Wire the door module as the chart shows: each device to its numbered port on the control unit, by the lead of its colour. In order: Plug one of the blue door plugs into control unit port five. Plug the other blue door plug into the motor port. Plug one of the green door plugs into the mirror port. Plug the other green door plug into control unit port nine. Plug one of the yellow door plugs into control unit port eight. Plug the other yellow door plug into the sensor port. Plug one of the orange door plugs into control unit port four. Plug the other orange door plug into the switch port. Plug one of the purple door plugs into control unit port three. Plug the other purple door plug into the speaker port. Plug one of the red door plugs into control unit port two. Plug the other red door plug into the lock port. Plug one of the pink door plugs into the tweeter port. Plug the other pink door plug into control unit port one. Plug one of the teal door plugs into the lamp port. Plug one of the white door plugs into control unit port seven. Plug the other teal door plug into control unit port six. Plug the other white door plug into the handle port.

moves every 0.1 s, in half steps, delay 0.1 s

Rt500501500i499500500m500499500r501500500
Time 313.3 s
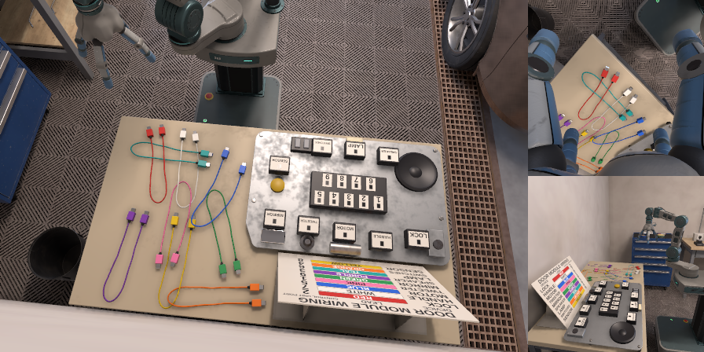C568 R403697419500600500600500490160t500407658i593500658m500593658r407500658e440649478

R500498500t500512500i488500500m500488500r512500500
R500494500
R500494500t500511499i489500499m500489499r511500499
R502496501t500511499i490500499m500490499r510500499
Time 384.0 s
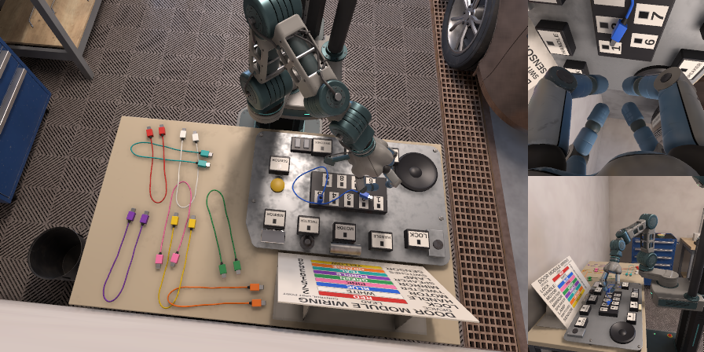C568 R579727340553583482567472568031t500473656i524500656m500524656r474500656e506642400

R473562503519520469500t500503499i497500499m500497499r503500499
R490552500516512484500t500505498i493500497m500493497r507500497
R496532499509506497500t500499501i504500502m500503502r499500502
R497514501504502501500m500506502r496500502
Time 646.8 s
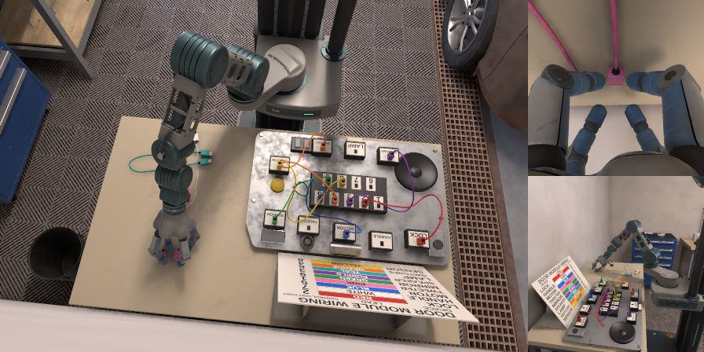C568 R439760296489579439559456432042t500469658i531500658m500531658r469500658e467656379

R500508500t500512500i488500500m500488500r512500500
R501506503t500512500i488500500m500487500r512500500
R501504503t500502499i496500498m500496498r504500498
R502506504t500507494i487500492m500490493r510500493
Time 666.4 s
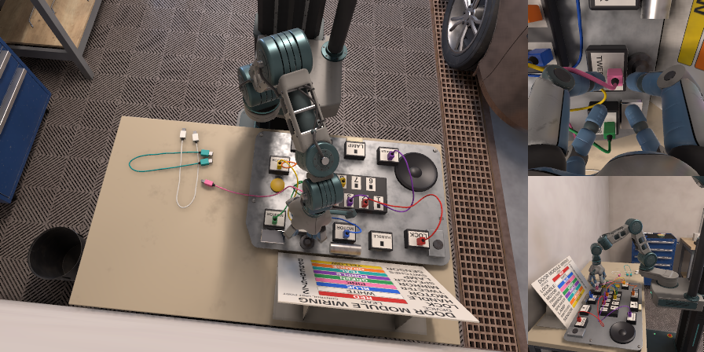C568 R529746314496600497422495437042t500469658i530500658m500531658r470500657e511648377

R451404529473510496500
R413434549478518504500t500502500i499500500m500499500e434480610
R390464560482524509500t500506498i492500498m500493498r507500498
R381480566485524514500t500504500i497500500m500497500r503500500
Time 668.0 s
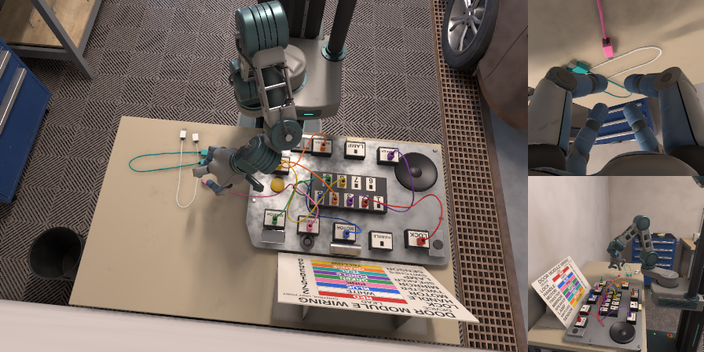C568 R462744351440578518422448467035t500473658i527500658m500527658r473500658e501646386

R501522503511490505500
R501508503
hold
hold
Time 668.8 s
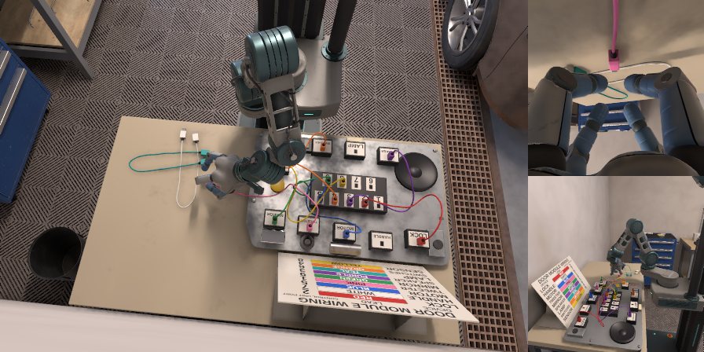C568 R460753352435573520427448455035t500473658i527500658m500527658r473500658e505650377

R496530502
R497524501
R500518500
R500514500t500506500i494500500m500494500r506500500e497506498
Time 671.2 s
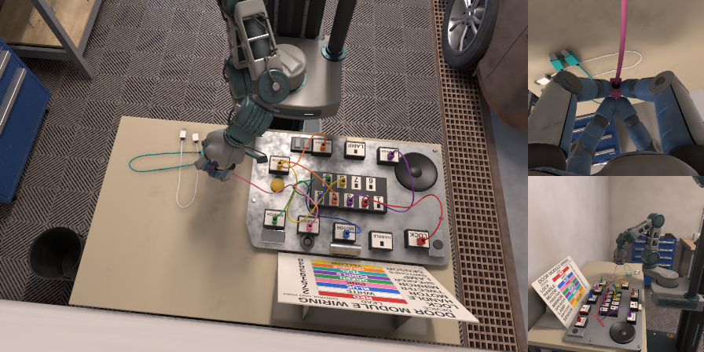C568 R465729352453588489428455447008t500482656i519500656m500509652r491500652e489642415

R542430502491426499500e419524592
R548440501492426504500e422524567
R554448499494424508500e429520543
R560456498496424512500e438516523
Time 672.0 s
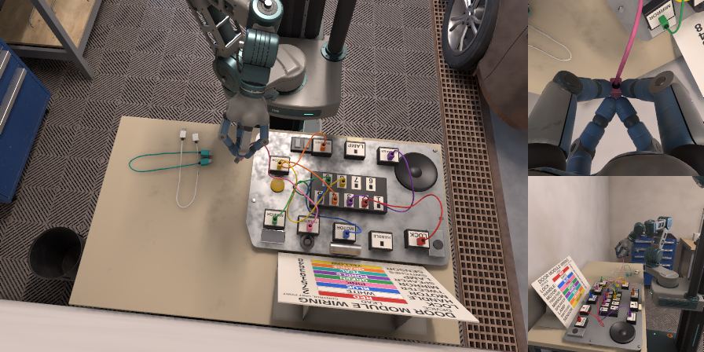C568 R490707351483581444524449418008t500482656i519500656m500509652r491500652e459650437

R572488498501430527500
R572494498500432532500
R573498497501432534500
R573498497501434534500
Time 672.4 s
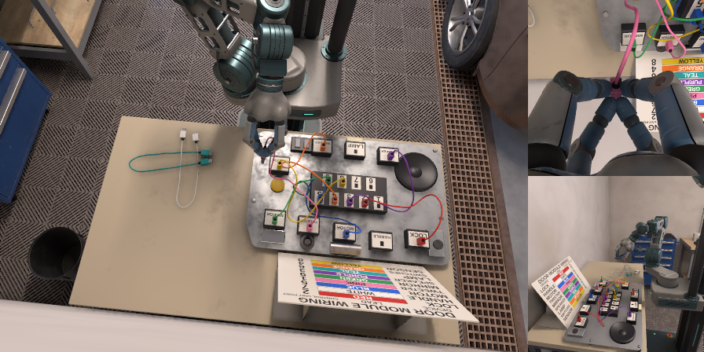C568 R504705350493580440567459438008t500482656i519500656m500509652r491500652e458649433

R573500500498434535500
R573500500497434537500
R574500498494434537500
R574500498494436537500
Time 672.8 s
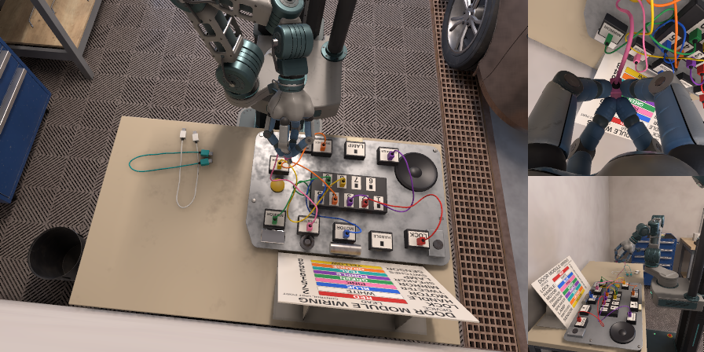C568 R521705349503578437597484485008t500482656i519500656m500509652r491500652e463646424

R576500499491436538500
R577500497490436539500e532494454
R577500497487436540500e536494452
R577502497487438540500
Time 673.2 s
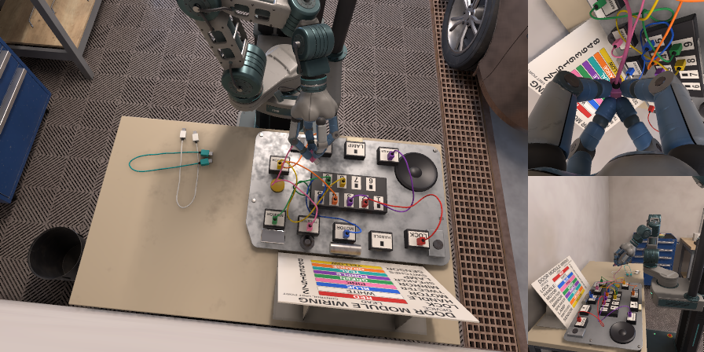C568 R536705349510576436596509526008t500482656i519500656m500509652r491500652e468645417

R578502500486438541500
R579502499483440542500
R578506496483440542500
R577512497484442545500
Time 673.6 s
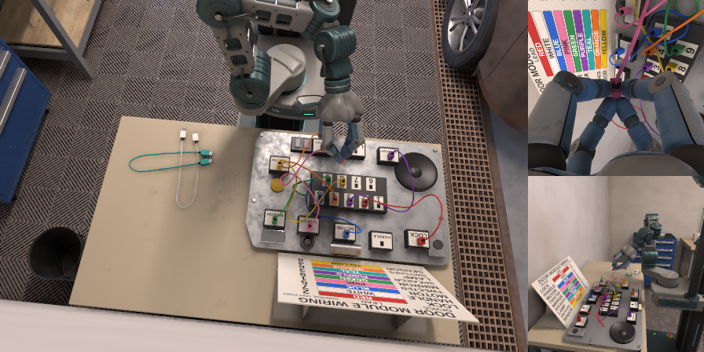C568 R552705348516573434568540561008t500482656i519500656m500509652r491500652e479643410

R576516499484444547500
R577522497483446549500
R574528498484446552500
R570536500485448553500
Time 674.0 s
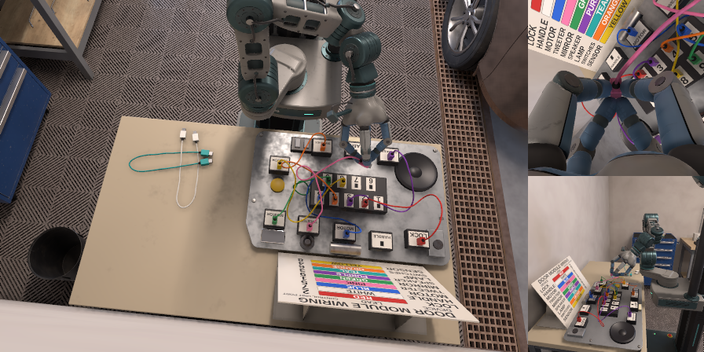C568 R569709347518572433521564574008t500482656i519500656m500509652r491500652e494642406

R568544501487450554500
R564558498487454557500
R557576498491458562500
R547588499495466560500
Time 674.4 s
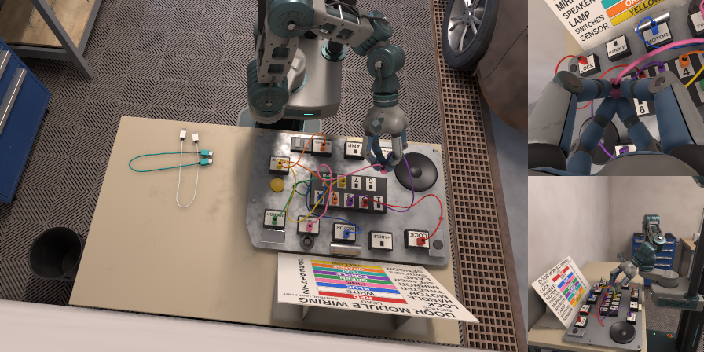C568 R583720347511572432467567566008t500482656i519500656m500509652r491500652e514642403

R533592501501478552500
R519580501503488538500
R507556500502494526500
R501532498501498513500
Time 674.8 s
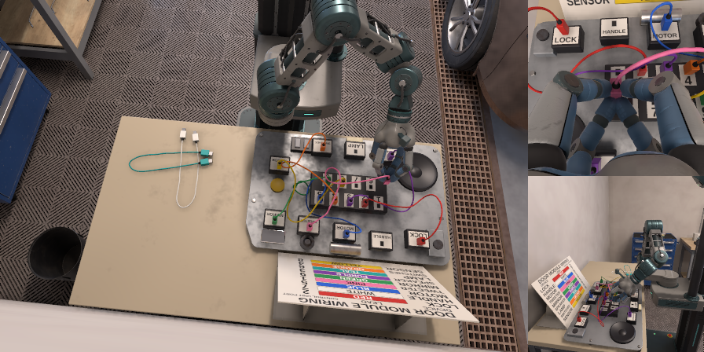C568 R589739347494574433436549560008t500482656i519500656m500509652r491500652e542649402

hold
R500502500
hold
R499500502
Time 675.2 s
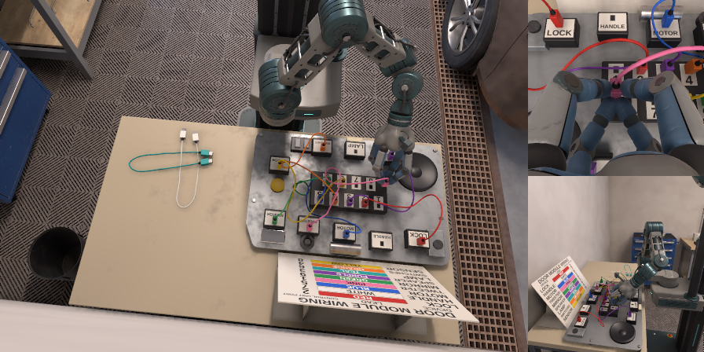C568 R589740347493574433435547560008t500482656i519500656m500509652r491500652e544650402

R498500499t500515492i474500484m500485490r515500490
R499500487t500514493i476500486m500487491r513500491
R498500474t500513494i478500488m500488493r512500493
R496500463502502501500t500512494i479500488m500489493r511500493
R495500455i480500489m500490494r510500494
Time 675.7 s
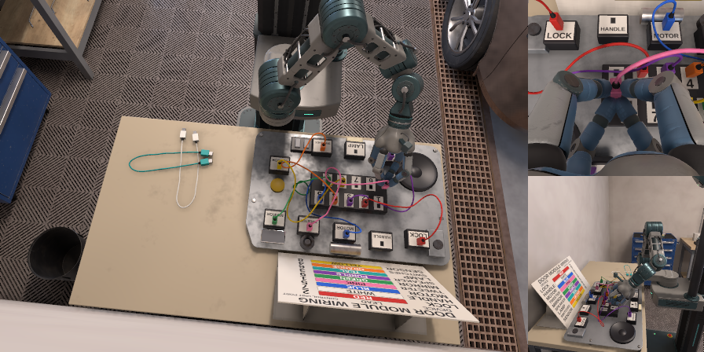C568 R589741344493574433435547560009t500481656i519500656m500509652r491500652e544650401

R494502452499502502500t500511494r509500494
R496506453499502502500t500511495i481500490m500491495
R497510459500502500500r509500495
R497514466500502500500
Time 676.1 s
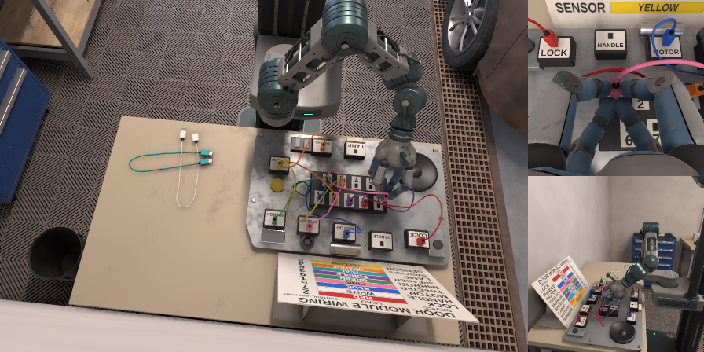C568 R587741334491574434436546561009t500481656i519500656m500510653r490500653e545651397

R498518479t500511495
R498522492i482500490r509500495
R500520500
R499518502
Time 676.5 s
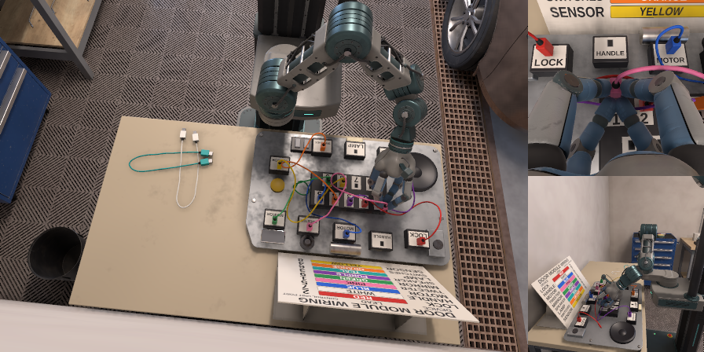C568 R587746330490574434436546562010t500481656i519500656m500510653r490500653e548653395

R500516500
R500512500
R498510499e503510499
R500508500e503510499
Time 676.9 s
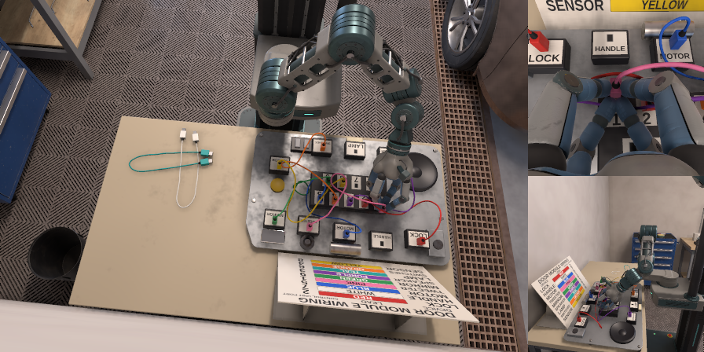C568 R587748330490574434436546562010t500481656i519500656m500510653r490500653e549654394

Re500504500
R501502503
R499500509
R500500514
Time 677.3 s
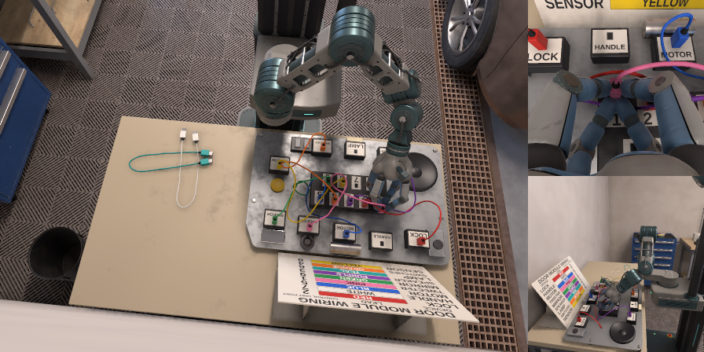C568 R587750330490574434436546562010t500481656i519500656m500510653r490500653e549655394

R501500520
R502500521
R502498521
R502500521
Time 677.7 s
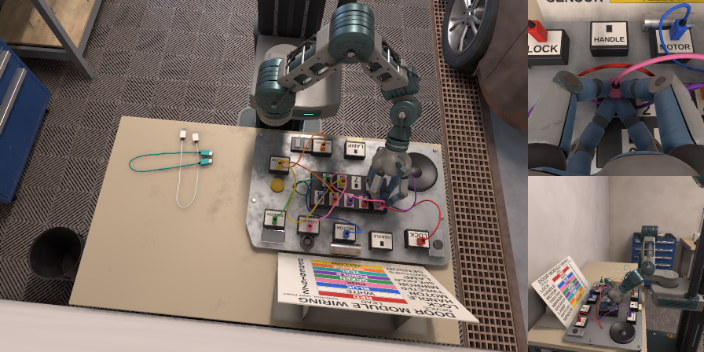C568 R587750333490574434436546561010t500481656i519500656m500510653r490500653e549654396

R502500521
R502500518
R501500513
R501500503
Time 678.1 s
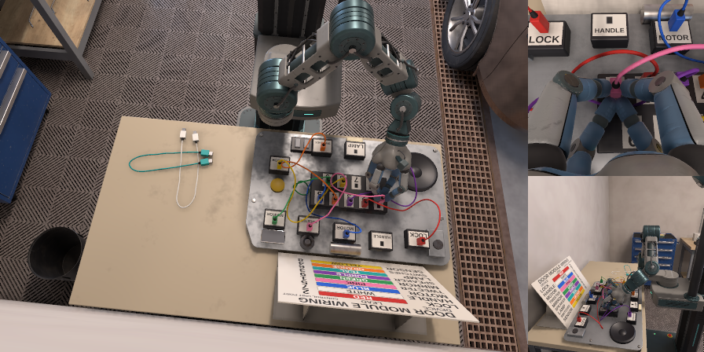C568 R588749338490574434436546561010t500481656i519500656m500510653r490500653e549654398

R500500490
R498500479
R498500479
R497500483
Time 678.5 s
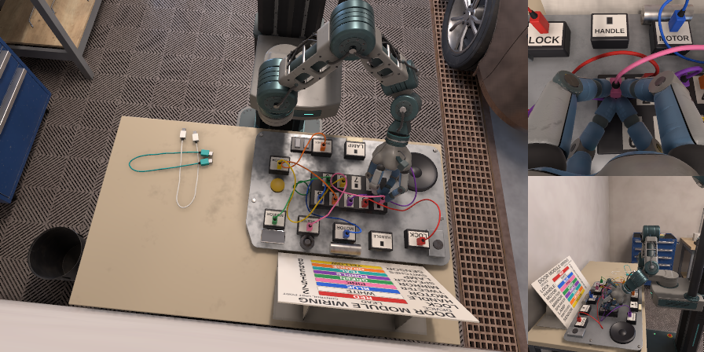C568 R588750336490574434436546561010t500481656i519500656m500510653r490500653e550654397

R498500489
hold
R500504500
R499508502
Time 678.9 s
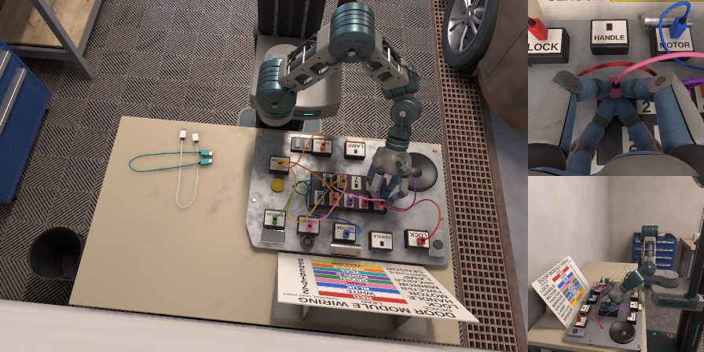C568 R587750334490574434436546562010t500481656i519500656m500510653r490500653e550654396

R500508500
hold
R500504500
hold
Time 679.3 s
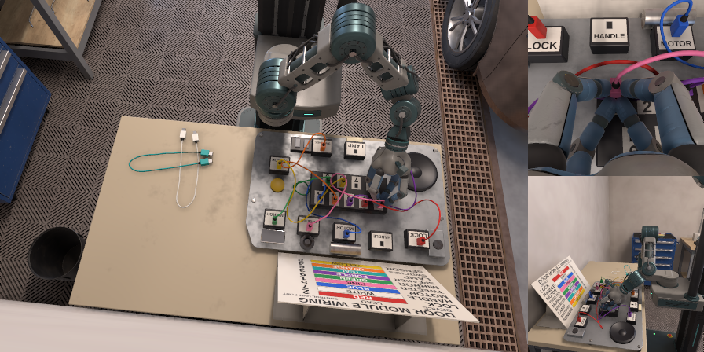C568 R587751334490574434436546561010t500481656i519500656m500510653r490500653e550655396

hold
R500500500510502500500
R500498500523502499500
R498498499531500497500
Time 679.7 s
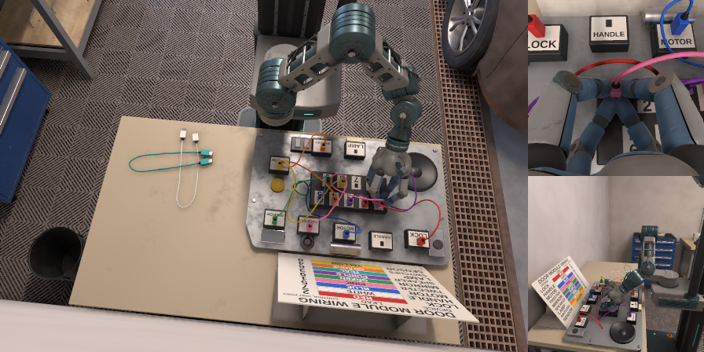C568 R587751334490577437437544564010t500481656i519500656m500510653r490500653e550654396

R500496500535500495500
R500496500536500493500
R500496500538500495500
R500496500541500494500
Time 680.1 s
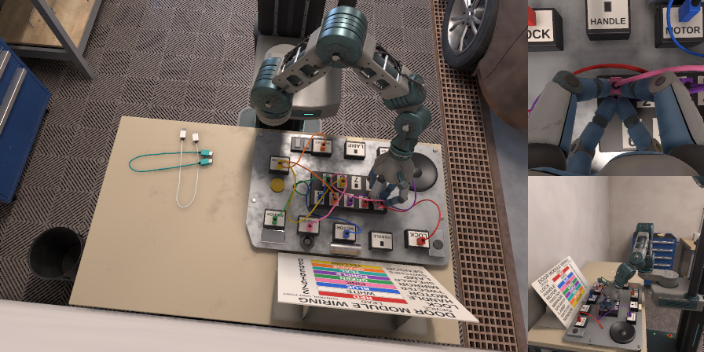C568 R587750334493590457438530573010t500481656i519500656m500510653r490500653e543652391

R501496498542500495500
R499494497543500494500
R499496494543502494500
R499496494546502493500
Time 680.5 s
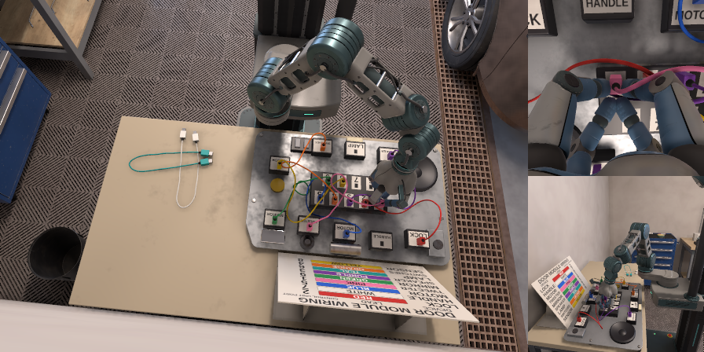C568 R587749334497599486439509579010t500481656i519500656m500510653r490500653e539652383

R499496494543500494500
hold
R498502499503500499500
hold
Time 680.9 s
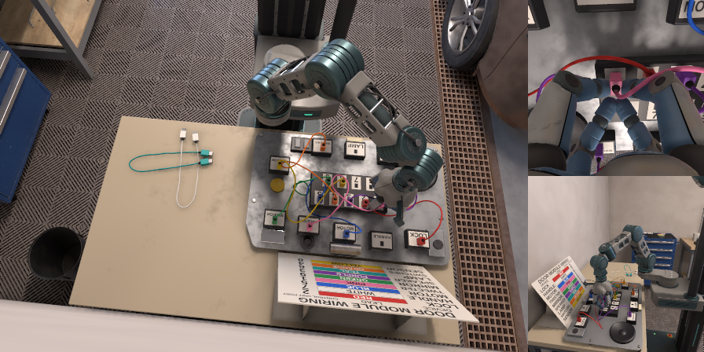C568 R587748334500600507440494580010t500481656i519500656m500510653r490500653e538656373

hold
hold
hold
hold
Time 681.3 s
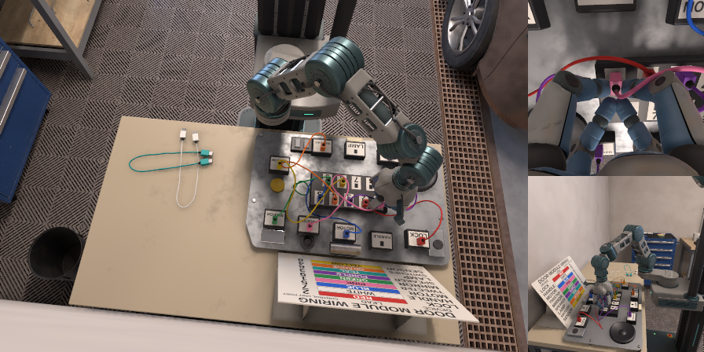C568 R587748334499600506440495580010t500481656i519500656m500510653r490500653e538655374

hold
hold
hold
hold
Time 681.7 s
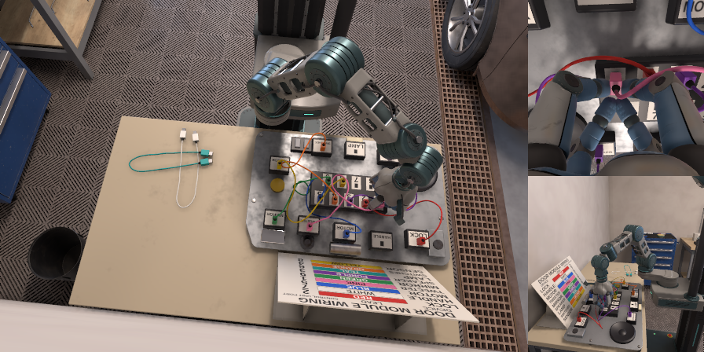C568 R587748334499600506440495580010t500481656i519500656m500510653r490500653e538655374

hold
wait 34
R501504506494500501500t500518491i473500484m500483489r517500489
R501504506488500504500t500521488i469500480m500478485r522500485
Rt500521488i468500480
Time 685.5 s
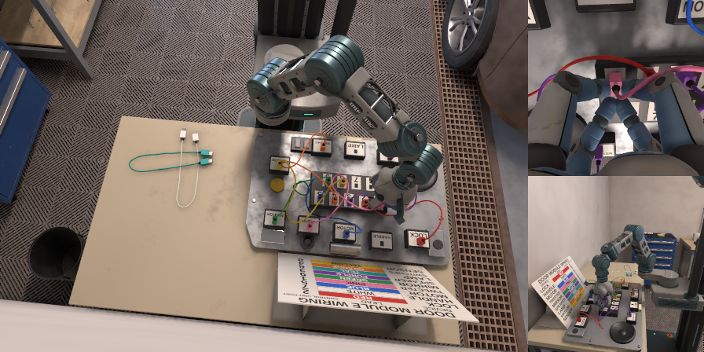C568 R587748334499600503440497580009t500481656i519500656m500509653r491500653e538655375

R499504504m500479485
R499506502
R499512502
R500516500
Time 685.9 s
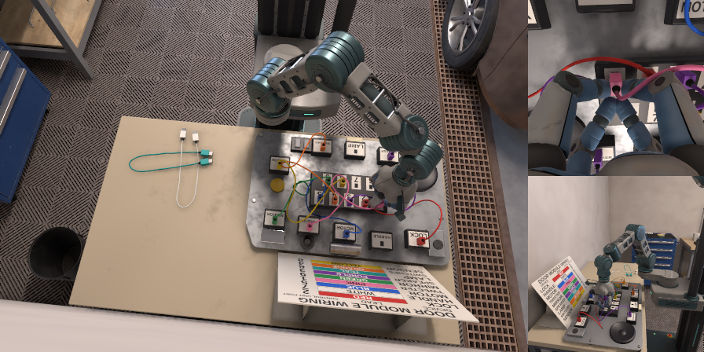C568 R587749334498600500440499580008t500482656i518500656m500509652r491500652e538654377

R500518500e502512494
R500516500
R499520502
R500520500
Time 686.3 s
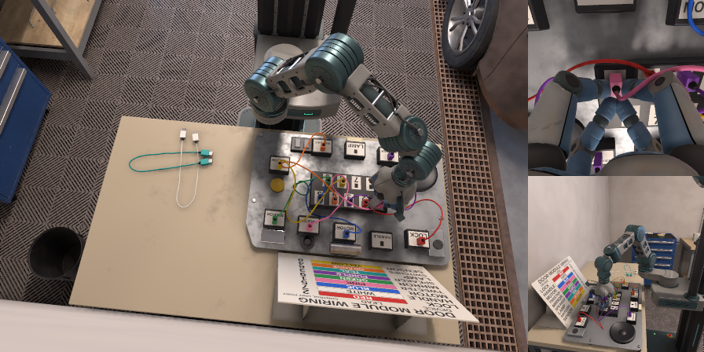C568 R587751334498600499440499580008t500482656i518500656m500509652r491500652e538656376

R498520499
hold
hold
R498508499
R497500501
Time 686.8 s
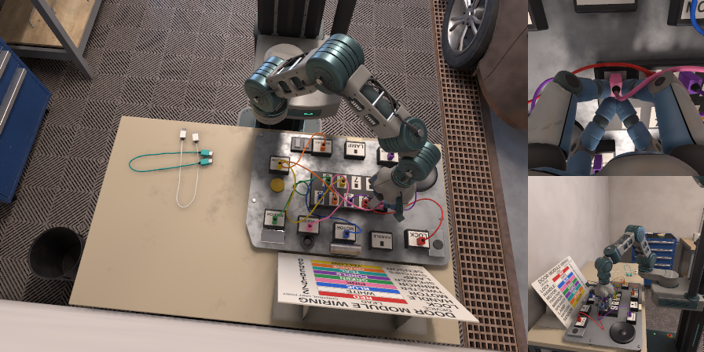C568 R587751334498600499440499580008t500482656i518500656m500509652r491500652e539656376

R497498501
R498496499
hold
R500496500
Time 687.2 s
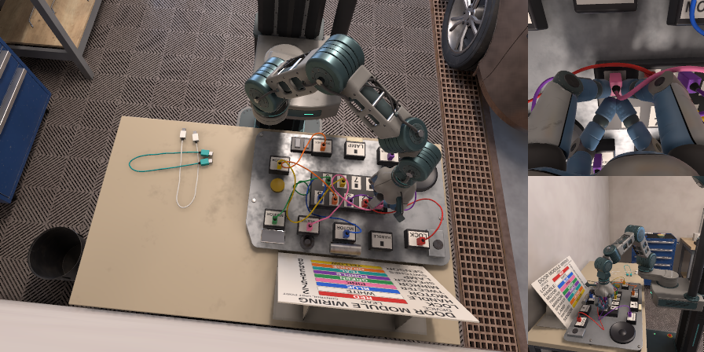C568 R587751334497600500439498580008t500482656i518500657m500509652r491500652e539656376

hold
hold
Rt500518490i472500482m500483488r517500488
Rt500507496i486500492m500497497r503500497
Rt500494500i504500499m500514503r486500503
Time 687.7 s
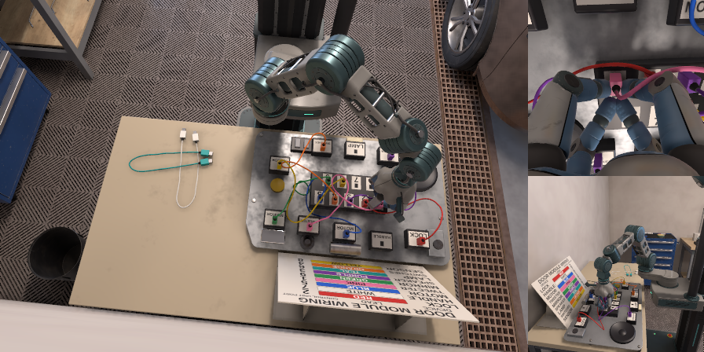C568 R587751334498600500440498580008t500482656i519500657m500509653r491500652e538656376

Rt500490501i511500501m500520505r480500505
Rt500490502i511500501
Ri510500501
Rt500498501i508500501
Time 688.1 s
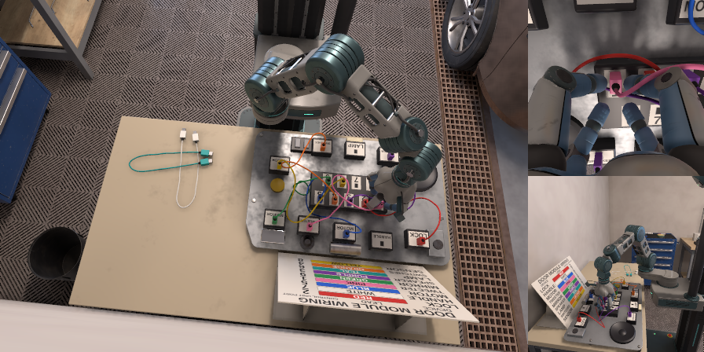C568 R587750334498600500440498580038t500470658i528500657m500528657r472500657e538656376

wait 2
Rt500501499
hold
Ri501500501
hold
R498496499t500498500i501500500m500501500r499500500
R497480501497500498500
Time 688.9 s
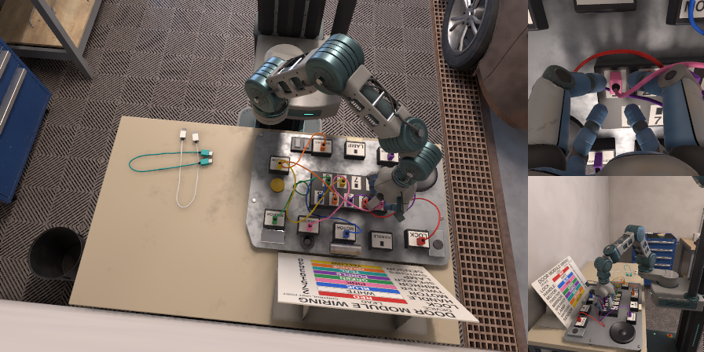C568 R587750334498600500440498580040t500471657i532500658m500529657r471500657e538655376

R497458501493500493500m500501500r499500500
R496424502490500486500i501500500
R487398505488500482500
R447406514491504484500i499500500
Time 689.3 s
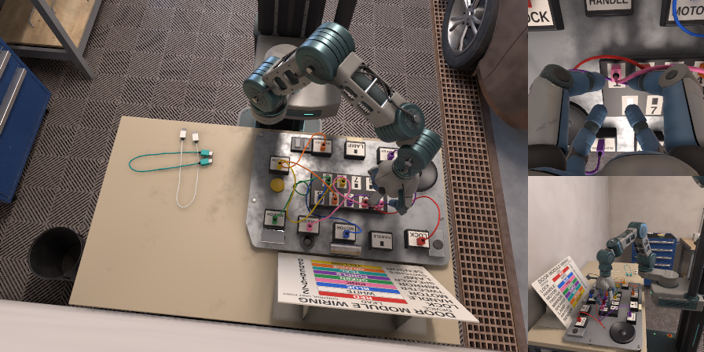C568 R587739334505600494440507580042t500469657i532500658m500530658r470500657e533652380

R408434524497510491500
R383462529503512492500
R376478531507514493500i499500500
R374490532512516494500
